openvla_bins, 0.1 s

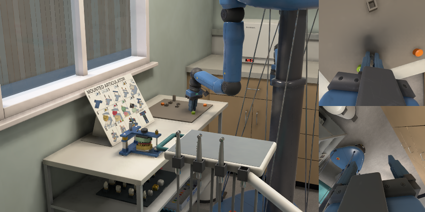R 777 -154 2731, 1 96 29, 82 -17 55, 94. L 197 16 2489, -9 90 43, 83 -17 54, 14. Base. Camera 1563, -1 -96 -29

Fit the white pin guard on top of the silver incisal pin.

128 128 128 128 128 128 255 128 125 127 128 128 128 0 128 128 128
